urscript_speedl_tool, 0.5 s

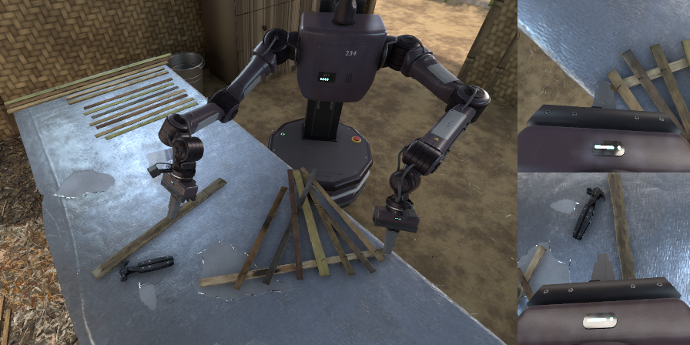R -256 740 560, -30 87 -39, -70 8 71, 0. L 371 803 480, -12 86 -49, -97 0 22, 0. Camera 827, 0 71 70, 100 0 0

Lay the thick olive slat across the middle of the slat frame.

speedl(in_tool([-0.005, 0.088, 0.078, -0.07, -0.04, -0.16]), a=5) # right
rq_move(162) # right
speedl(in_tool([-0.004, 0.000, 0.006, 0.00, 0.00, 0.00]), a=5) # left
rq_move(254) # left
